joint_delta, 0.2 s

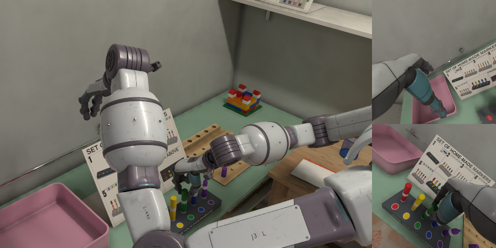R joints 58 21 -71 106 15 -84 66, 621 98 135, 2 1 -100, 99 12 2, 4, tips 19 42 152, 24 76 154, 9 56 78. L joints 67 44 -28 103 47 -96 29, 750 315 464, 0 0 -100, -100 0 0, 119, tips 22 14 152, 30 -130 154, 6 -130 154. Torso joints 541. Base. Camera 22 889 1050, 52 -67 -54, -77 -64 6

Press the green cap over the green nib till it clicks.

R505501496501505497502496t505523493i503478492m500500500 L502500501501501499500500 B500500500
